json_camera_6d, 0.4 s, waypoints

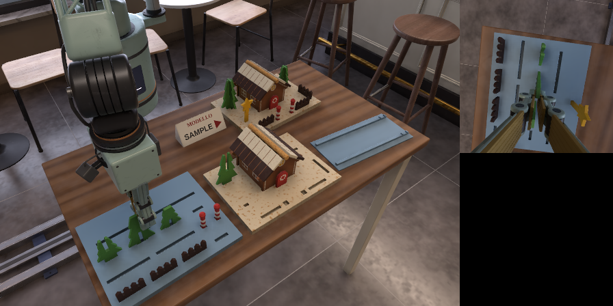R -185 140 767, 1 71 70, -58 -57 59, 6. Base. Camera 723, -1 -71 -70
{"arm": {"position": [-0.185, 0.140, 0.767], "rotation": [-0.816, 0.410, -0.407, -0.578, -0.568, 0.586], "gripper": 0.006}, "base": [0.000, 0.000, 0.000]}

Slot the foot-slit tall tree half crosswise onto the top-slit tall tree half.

{"arm": {"position": [-0.171, 0.081, 0.724], "rotation": [-0.912, 0.296, -0.285, -0.411, -0.637, 0.653], "gripper": 0.007}, "base": [0.000, 0.000, 0.000]}
